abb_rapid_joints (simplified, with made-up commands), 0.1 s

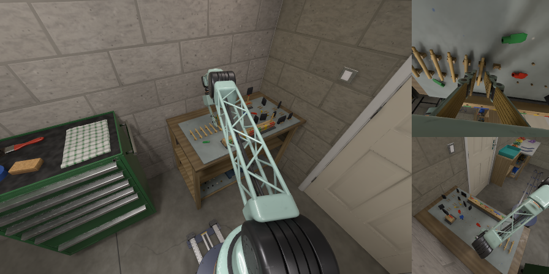R joints 21 80 37 -10 91 -19, 876 -384 52, -50 0 -86, 1 -100 0, 26. Torso joints 187. Base. Camera 52 171 860, 63 -34 -70, -48 -88 0
MoveAbsJ [20.6,80.1,37.4,-10.3,90.9,-18.9], v10, fine, tool0;
g_MoveTo 25.8;
Set_torso [187.0];
Set_base [0.0,0.0,0.0];

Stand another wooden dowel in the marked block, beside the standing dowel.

MoveAbsJ [20.6,80.5,37.5,-10.4,90.3,-18.8], v60, fine, tool0;
Set_base [-0.1,0.0,0.0];
